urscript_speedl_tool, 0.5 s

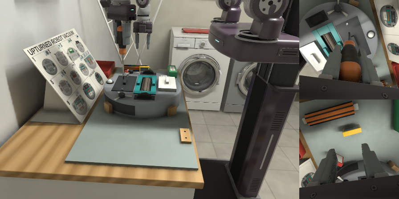R -29 265 1130, 0 100 0, 100 0 -5, 46. L -95 166 788, 0 100 0, -80 0 60, 30. Base. Camera 436, 1 46 89, 100 -3 0

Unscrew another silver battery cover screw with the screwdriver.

speedl(in_tool([0.000, 0.000, 0.000, 0.00, 0.00, 0.00]), a=5) # right
rq_move(129) # right
speedl(in_tool([0.037, -0.024, 0.026, -0.02, -0.01, 1.48]), a=5) # left
rq_move(199) # left
set_base([0.000, 0.000, 0.000])
